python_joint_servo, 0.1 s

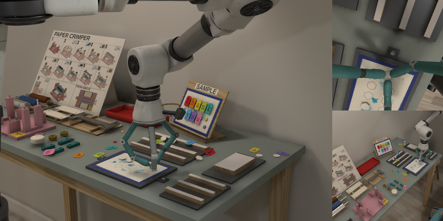R joints 93 30 -123 105 -100 59 86, 427 -79 10, 5 -1 -100, -99 16 -5, 10, tips 0 -11 166, 10 5 167, -11 7 167. Torso joints 454. Base. Camera -344 -830 510, 71 64 -29, 67 -74 0
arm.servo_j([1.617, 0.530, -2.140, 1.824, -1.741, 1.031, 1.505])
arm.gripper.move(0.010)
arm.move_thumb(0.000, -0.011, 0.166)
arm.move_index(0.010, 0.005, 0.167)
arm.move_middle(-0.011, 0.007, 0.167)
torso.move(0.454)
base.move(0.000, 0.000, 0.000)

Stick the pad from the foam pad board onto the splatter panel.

arm.servo_j([1.626, 0.461, -2.151, 1.773, -1.690, 0.989, 0.920])
arm.gripper.move(0.000)
arm.move_thumb(0.000, -0.004, 0.163)
arm.move_index(0.000, 0.001, 0.162)
arm.move_middle(-0.002, 0.001, 0.162)
